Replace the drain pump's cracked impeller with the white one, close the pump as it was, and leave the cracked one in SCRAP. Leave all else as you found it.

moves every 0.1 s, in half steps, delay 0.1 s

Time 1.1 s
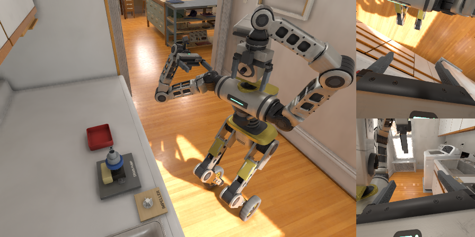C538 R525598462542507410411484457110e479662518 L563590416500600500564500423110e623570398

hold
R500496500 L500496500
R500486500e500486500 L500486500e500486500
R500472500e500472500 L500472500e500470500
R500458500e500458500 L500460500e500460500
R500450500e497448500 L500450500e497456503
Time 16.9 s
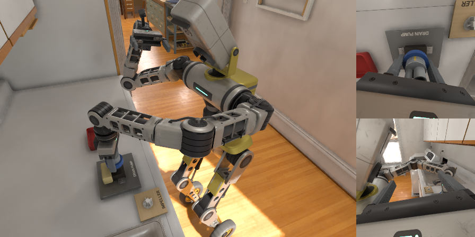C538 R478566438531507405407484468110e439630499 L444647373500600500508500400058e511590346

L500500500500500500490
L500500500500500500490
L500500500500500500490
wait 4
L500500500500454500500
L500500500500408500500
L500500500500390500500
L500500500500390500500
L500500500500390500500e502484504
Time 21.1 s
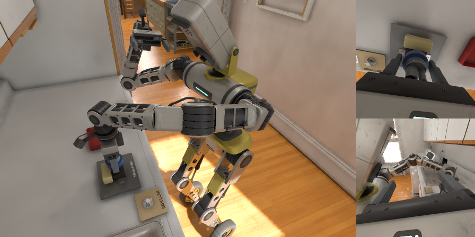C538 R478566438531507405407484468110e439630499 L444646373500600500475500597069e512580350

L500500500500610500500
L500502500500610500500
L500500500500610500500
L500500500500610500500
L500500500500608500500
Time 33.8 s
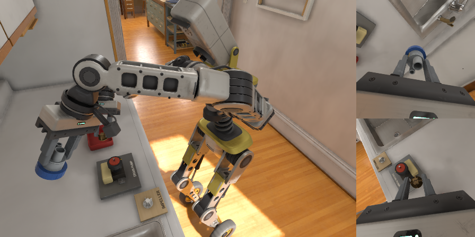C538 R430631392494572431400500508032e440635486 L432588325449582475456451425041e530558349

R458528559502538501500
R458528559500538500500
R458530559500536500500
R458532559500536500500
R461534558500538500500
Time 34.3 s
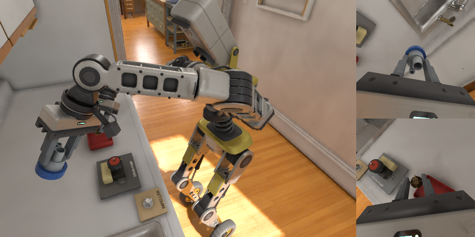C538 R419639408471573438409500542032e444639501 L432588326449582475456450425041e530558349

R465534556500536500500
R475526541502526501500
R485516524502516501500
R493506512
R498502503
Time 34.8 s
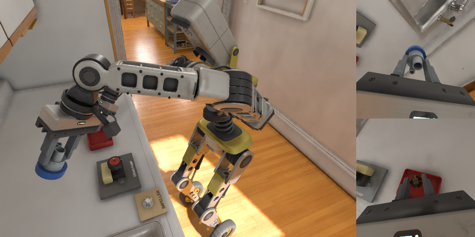C538 R411646420455573448424500565032e448641511 L432588325449582475456450425041e530558349

hold
hold
R501530498
R501558498
R501564498
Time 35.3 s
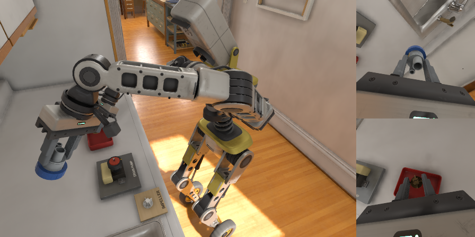C538 R411651421455573448424500565032e449642512 L432588325449582475456450425041e530558349

R503552499
R502532501
R500514500500500500510
R500506500
hold
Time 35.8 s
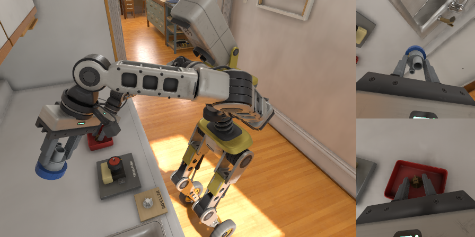C538 R411660421455573448424500565041e452646515 L432588325449582475456450425041e530558349

hold
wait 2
R501452498
R504410493500498500500
R518406476500486500500
R533422459500474500500
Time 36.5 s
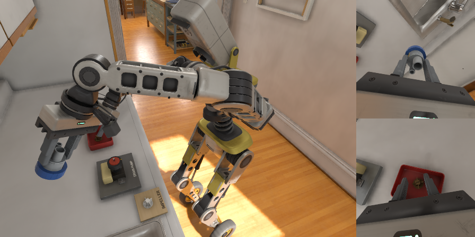C538 R411651420455573448424500565042e449643512 L432588326449582475456450425041e530558349

R542436448501468498500
R547444440500464500500
R552456436500462500500
R554468432500462500500
R556478429498464499500
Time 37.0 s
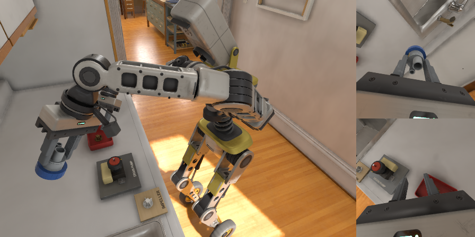C538 R423634406473573437408499539042e442637498 L432588325449582475456450425041e530558349

R559488428498464499500e498500432
R562496428500462500500
R563500426500462500500
R561500425500464500500
R561500425500464500500
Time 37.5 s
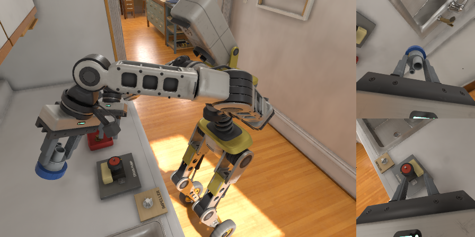C538 R439631386496573432400500505042e440636479 L432588325449582475456450425041e530558349

R563500426498464499500
R562500428498464499500
R561504429500462500500
R560508431500462500511e525492430
R556522436498464499500
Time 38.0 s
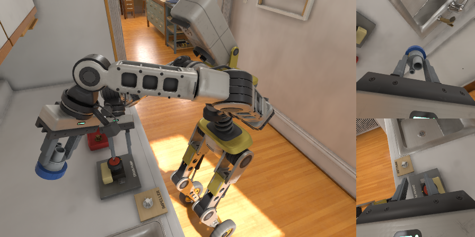C538 R456631365520573435405500470042e444632460 L432588326449582475456450425041e530558349

R552536443498464499509
R546552449500464500500
R540560454499466502500
R528546470499476502500
R517526485498486499500
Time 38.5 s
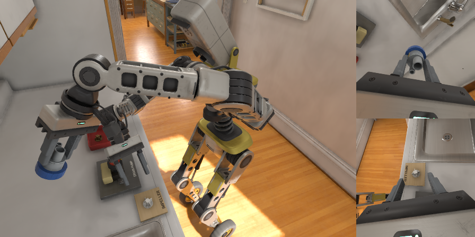C538 R470642350541573446420500440061e452632445 L432588325449582475456450425041e530558349

R507512493
R502504497500498500500
R501500498
R500500500
hold
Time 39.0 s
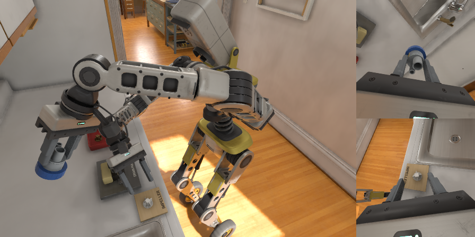C538 R472646348545573448425500434061e454633443 L432588325449582475456450425041e530558349

hold
R509526489
R517552477500500500489
R521558473
R519548477
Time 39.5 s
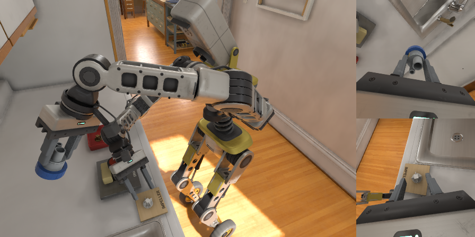C538 R474653344545573448424500434050e456635442 L432588325449582475456450425041e530558349

R512532484
R507518493
hold
hold
R500500500500500500460
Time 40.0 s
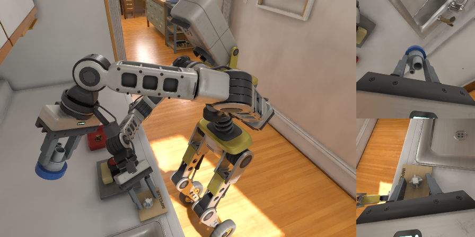C538 R477659342545573448425500434050e459637440 L432588325449582475456450425041e530558349

R500500500500500500460
R500500500500500500468
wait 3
R490462508500502500500
R478426519500508500500e479478508
R462420535500514500500e471484524
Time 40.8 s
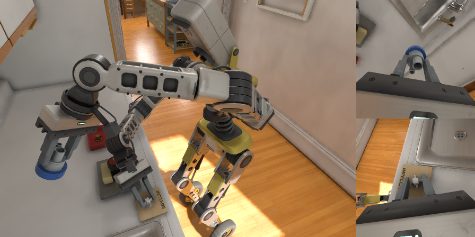C538 R476656342545573448424500435032e458636440 L432588325449582475456451425041e530558349

R451432545500516500500
R445436550500518500500
R444438552500520500500
R440446554500520500500
R438456558501520498500
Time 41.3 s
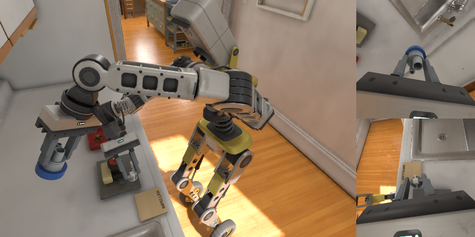C538 R463637354535573441415499448032e449632450 L432588325449582475456451425041e530558349

R433474562501520498500
R433494562500518500500
R451518547500514500500
R471532527500508500500
R489534510
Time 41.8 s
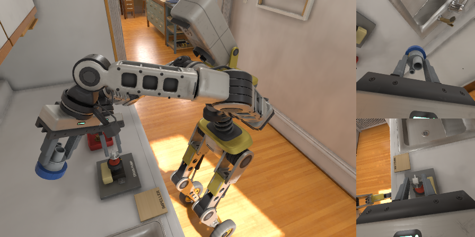C538 R447632370525573436407500464032e442632465 L432588326449582475456450425041e530558349

R496526502
R500516500502500501500e506512499
R501510498
hold
hold
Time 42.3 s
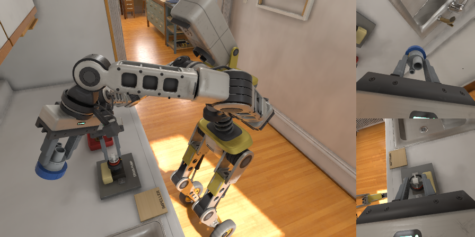C538 R445638371524573436406500465032e443636467 L432588325449582475456450425041e530558349

R500512500
R500522500
R500530500
R500534500
R500530500
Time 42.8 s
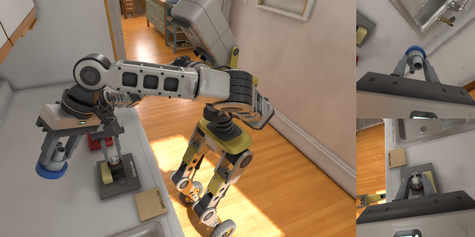C538 R445640371524572435406499465032e443637468 L433587326449582475456450425041e530558349

R500528500
R500514500
R500500500
R500498500
R500496500
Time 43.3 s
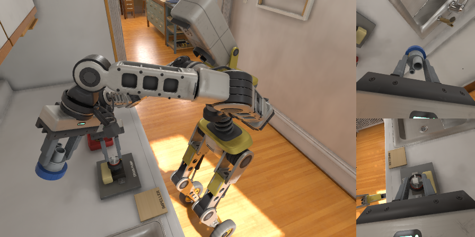C538 R445640371524573436406500465032e443637468 L432588325449583475456451425041e530558349

hold
hold
R500496500500500500520
hold
hold
hold
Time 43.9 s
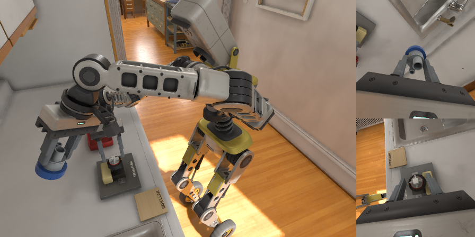C538 R445639371524573436406500465052e443636467 L432587326449582475456450425041e530558349

hold
hold
R490468524 L508526536505502489500
R476438549500502500508 L516552572510506476500
R466446559500514500500 L520560588511508471500
R458478556500528500508 L521560587512508470500
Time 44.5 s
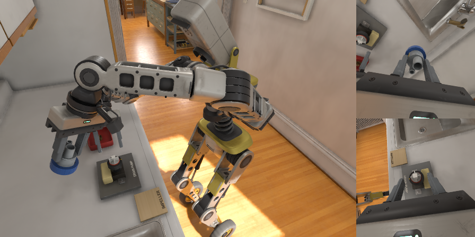C538 R442631378523573435406500467060e441633470 L435595335458589480449459424041e529558350

R453496556500534500500 L521562584512508470500
R449502558500534500508e500514557 L520560585512508470500
R449506558500534500500 L521558587513508472500
R449506558500534500504 L522558585513508472500
R449504558500534500500 L522560582512508470500
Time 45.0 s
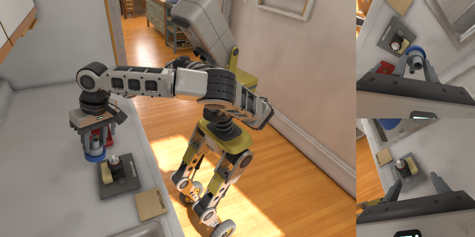C538 R429630393501573431400500498079e440635485 L441611359483598493435483425041e522560355

R448506560500536500500 L519562575511508471500
R447506561500536500500 L513566551508504484500
R452506557500532500500 L507564523504500493500
R467502541500524500500 L503548507501500498500
R480502525502514501500 L501528503
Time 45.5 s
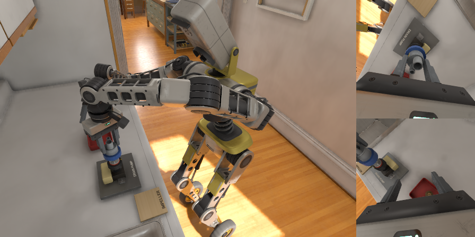C538 R415632409480572434404500529079e441635500 L444628373500600500431500428041e515566358

R491502511502506501500 L500510500
hold
R500500500
L500500500
L500502500
L498518499
L497532498
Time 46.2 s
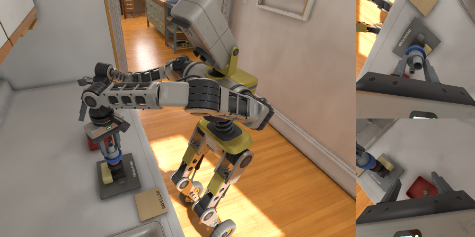C538 R414632412477573435406499533079e442635503 L444631373500600500431500428041e514567357

L498528499
L500518500
L502516501
L502518501
hold
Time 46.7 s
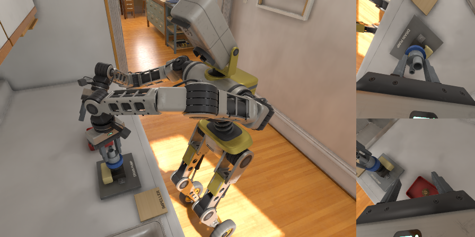C538 R414632412477573435406499533079e442635503 L444637373500600500431500428041e513570356

L500504500
hold
hold
L500504500500500500531
hold
hold
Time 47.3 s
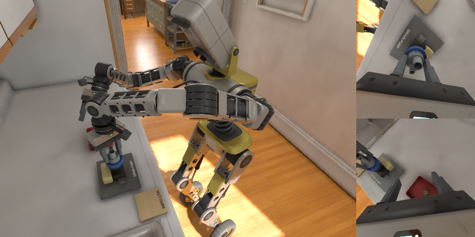C538 R414632412477573435406499533079e442635503 L444638373500600500431500428056e513570356

hold
L500510500
L500528500
L500536500
L500528500
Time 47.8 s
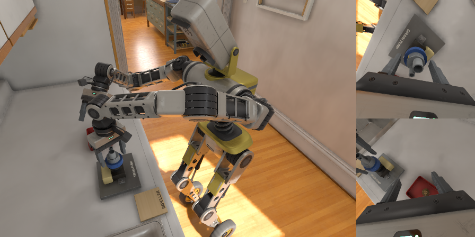C538 R414632412477573435406499533079e442635503 L444642373500600500431500428072e513571356

L500514500
hold
L500500500
L500500500500500500460
L500500500500500500460
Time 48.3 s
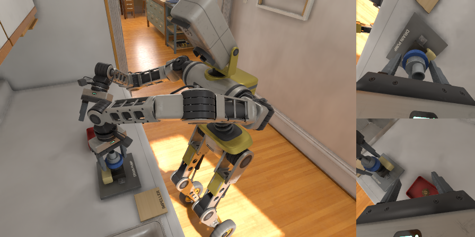C538 R414632411477573435406499533079e442635503 L444646373500600500431500428072e512573355

L500500500500500500460
L500500500500500500490
L500500500500500500490
L500500500500500500490
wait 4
L500502500500516500500
L500502500500536500500
L500502500500566500500
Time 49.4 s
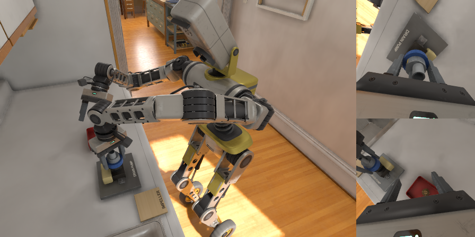C538 R414632412477573435406499533079e442635503 L444646373500600500428500431058e512573355

L500502500500592500500
L500504500500602500500e499514490
L500504500500606500500
L500502500500606500500
L498502499500606500500
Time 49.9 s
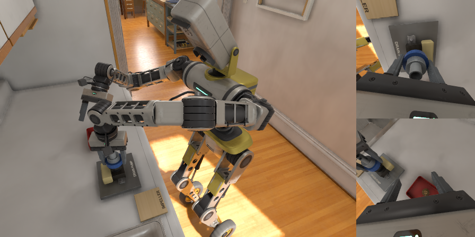C538 R414632412477573435406499533079e442635503 L444646373500600500400500506058e512576352

L498502499500606500500
L498502499500606500500
L498502499500606500500
L498502499500606500500
L498502499500606500500e498510496
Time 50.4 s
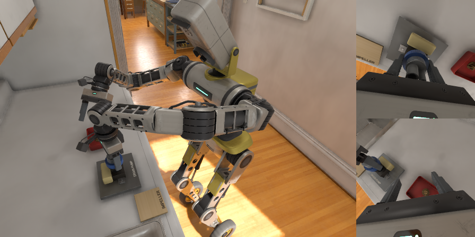C538 R414632412477573435406499533079e442635503 L445646373500600500450500587058e512581349

L498502499500606500500
L498502499499606502500
L498502499500606500500
L498502499500606500500
L498502499500606500500
